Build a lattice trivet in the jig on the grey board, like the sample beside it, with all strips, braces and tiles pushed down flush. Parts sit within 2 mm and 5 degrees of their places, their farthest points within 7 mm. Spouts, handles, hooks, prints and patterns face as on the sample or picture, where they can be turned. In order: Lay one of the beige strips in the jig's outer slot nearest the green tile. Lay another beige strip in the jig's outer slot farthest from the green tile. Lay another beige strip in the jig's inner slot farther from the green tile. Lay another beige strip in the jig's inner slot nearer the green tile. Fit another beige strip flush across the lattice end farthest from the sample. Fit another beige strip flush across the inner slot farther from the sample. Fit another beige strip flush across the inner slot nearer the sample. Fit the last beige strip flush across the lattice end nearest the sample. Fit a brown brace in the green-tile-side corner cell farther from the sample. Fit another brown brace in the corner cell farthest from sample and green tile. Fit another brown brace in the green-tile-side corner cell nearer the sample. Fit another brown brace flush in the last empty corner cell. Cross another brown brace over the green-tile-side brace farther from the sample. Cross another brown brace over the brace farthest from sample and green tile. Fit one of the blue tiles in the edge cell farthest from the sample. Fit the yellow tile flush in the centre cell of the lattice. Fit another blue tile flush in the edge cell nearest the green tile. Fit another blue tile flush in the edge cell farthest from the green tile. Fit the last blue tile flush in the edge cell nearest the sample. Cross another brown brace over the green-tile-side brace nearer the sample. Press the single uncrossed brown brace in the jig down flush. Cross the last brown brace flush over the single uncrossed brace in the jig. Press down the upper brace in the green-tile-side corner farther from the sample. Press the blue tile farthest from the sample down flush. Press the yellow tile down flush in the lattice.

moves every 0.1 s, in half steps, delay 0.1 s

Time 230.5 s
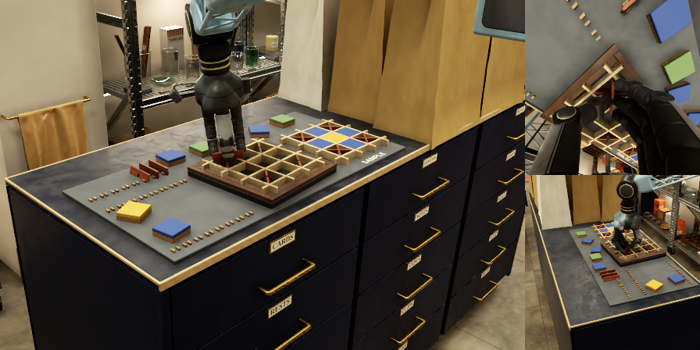C526 R485627549513599507488495599000t500488675i530511677m500510678r470509678e507514441

R497506499499500498500e501510502
R497502499e502508499
R496502500500500500500t500518491i500490496r500488494
R498502501500500504500
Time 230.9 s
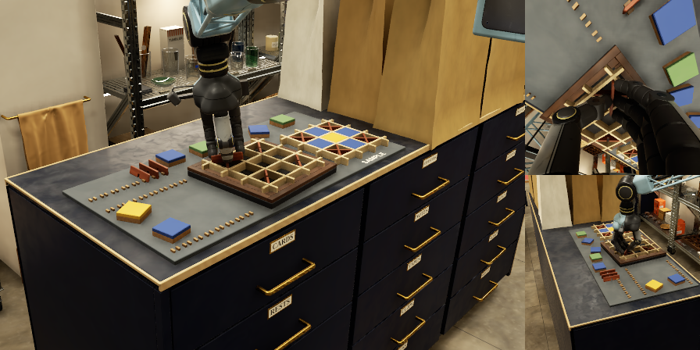C526 R484628549513599506487496599000t500487675i530511677m500510678r470509678e507516442

R500502500500500509500
R502502499497500513500
R503502501497500515500
R504500503497500515500
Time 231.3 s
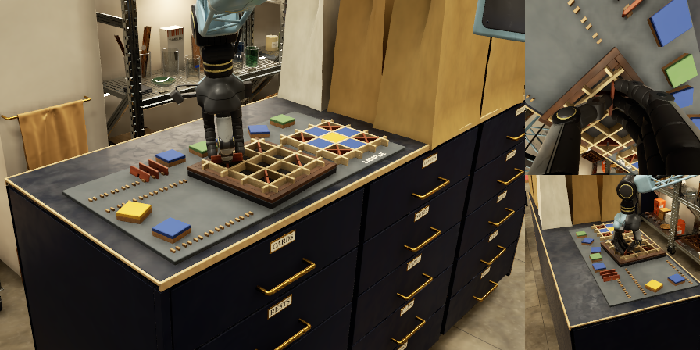C526 R484628549505600505488496599000t500488675i530511678m500510678r470509677e507513442

R503500501499500512500
R502502499
R502504499
R500506500
